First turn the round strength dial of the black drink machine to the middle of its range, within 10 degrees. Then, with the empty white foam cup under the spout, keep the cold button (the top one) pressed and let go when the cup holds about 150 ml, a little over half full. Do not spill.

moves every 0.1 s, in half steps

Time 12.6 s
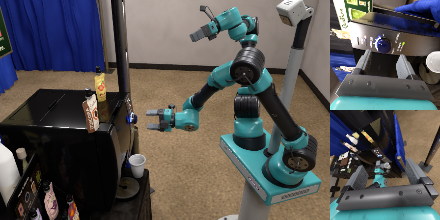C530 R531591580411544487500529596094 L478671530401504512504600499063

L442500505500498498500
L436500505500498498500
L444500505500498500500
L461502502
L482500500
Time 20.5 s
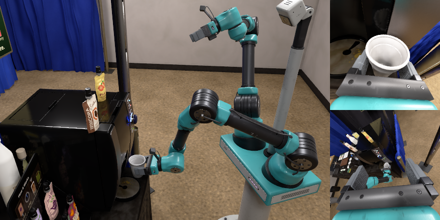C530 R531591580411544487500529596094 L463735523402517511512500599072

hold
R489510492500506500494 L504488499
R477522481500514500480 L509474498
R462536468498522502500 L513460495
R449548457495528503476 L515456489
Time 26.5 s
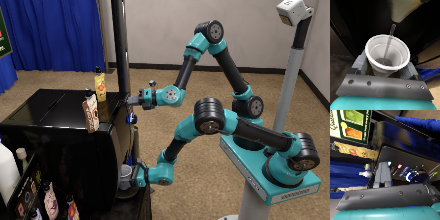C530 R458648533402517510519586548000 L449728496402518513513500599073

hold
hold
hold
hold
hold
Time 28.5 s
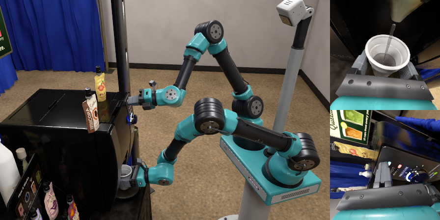C530 R458648533402517510519586548000 L449728496402518513513500599073

hold
hold
hold
hold
hold
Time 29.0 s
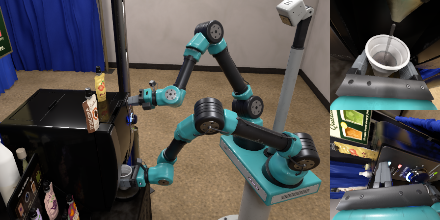C530 R458648533402517510519586548000 L449728496402518513513500599073

hold
hold
hold
hold
hold
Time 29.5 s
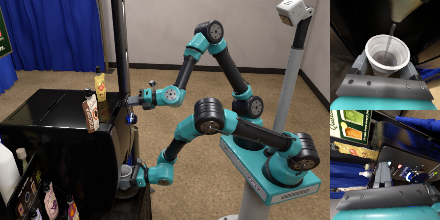C530 R458648533402517510519586548000 L449728496402518513513500599073

hold
hold
hold
R494500501
R508498500
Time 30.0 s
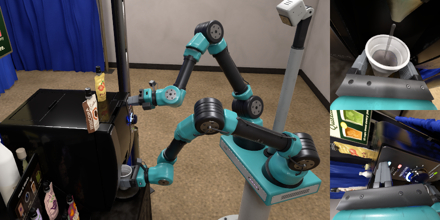C530 R458648533402517510519585548000 L449728496402518513513500599073

R527494499
R554486505 L500502500
R575476515 L500506500
R579466532 L500506500
R572462549 L500506500
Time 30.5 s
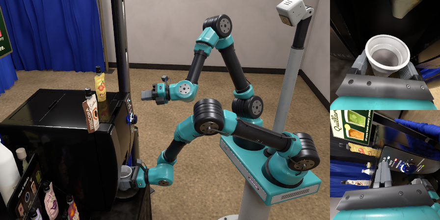C530 R475642537402516510519586548000 L449729496402518513513500599073

R557462550
R540470543 L502504500
R520484524 L500502500
R506494509
hold
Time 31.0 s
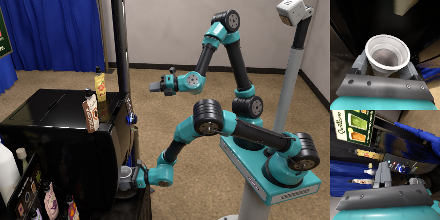C530 R482637545402517510519586548000 L449730496402518513513500599073

R500500500
L500500500500502500515
hold
hold
hold
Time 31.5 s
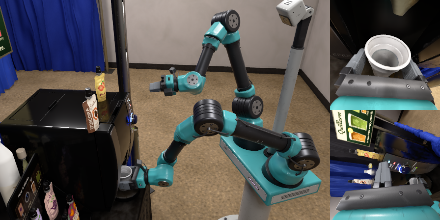C530 R482637545402517510519586548000 L449730496403518514514500599088

L504500499
L519500498
L538498495
L557496491
L570492488500500500504
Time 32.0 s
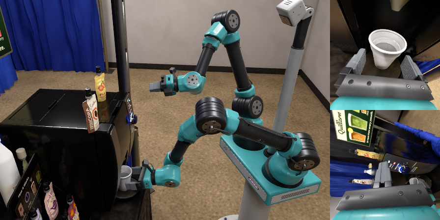C530 R482637545402517510519586548000 L459729495403518514514500599089

L577488481
L574484476
L561486480
L542490486
L520496492
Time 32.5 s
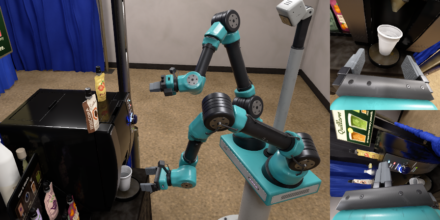C530 R482637545402517510519586548000 L474726490403518514514500599092

hold
hold
hold
hold
hold
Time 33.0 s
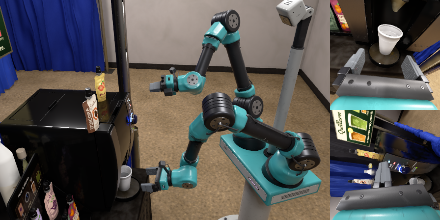C530 R482637545402517510519586548000 L475726490403518514514500599092

hold
hold
hold
hold
hold
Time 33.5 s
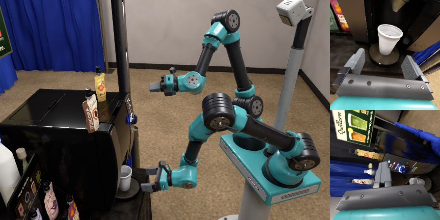C530 R482637545402517510519586548000 L475726490403518514514500599092

hold
hold
hold
hold
hold
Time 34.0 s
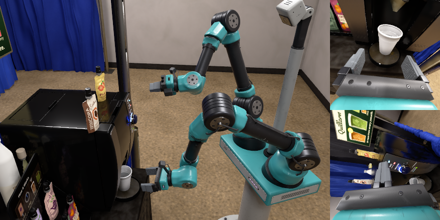C530 R482637545402517510519586548000 L475726490403518514514500599092

done
